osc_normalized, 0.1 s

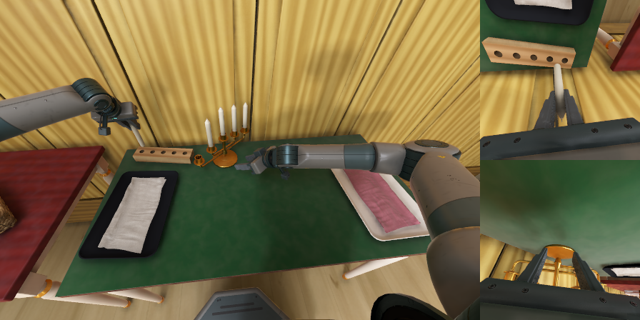R 660 -68 59, 55 50 -67, -67 74 0, 60. L 787 387 192, 57 9 -82, -15 99 0, 19. Base. Camera 135 -6 639, 68 -6 -73, -9 -100 0

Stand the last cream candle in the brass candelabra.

[0.000, 0.000, 0.000, 0.000, 0.000, 0.000, 0.06, -0.068, -0.128, 0.043, 0.003, 0.001, -0.035, 0.85, 0.000, 0.000, 0.000]
